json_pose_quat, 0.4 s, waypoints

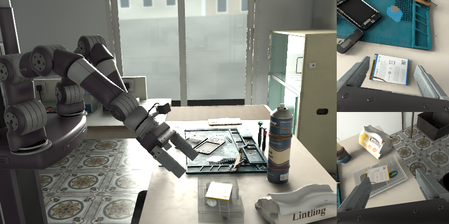R 594 -392 145, 74 -24 -63, -31 -95 0, 94. L 512 -84 40, 64 1 -77, 0 -100 -1, 94. Camera 616 -1124 496, -8 96 -28, 100 7 -4
{"right": {"position": [0.594, -0.392, 0.145], "rotation": [0.068, 0.890, -0.144, 0.428], "gripper": 0.094}, "left": {"position": [0.512, -0.084, 0.040], "rotation": [0.005, -0.941, 0.002, -0.337], "gripper": 0.094}}

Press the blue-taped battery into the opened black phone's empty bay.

{"right": {"position": [0.595, -0.393, 0.146], "rotation": [0.068, 0.887, -0.144, 0.433]}, "left": {"position": [0.514, -0.081, 0.040], "rotation": [0.002, -0.941, 0.003, -0.338]}}
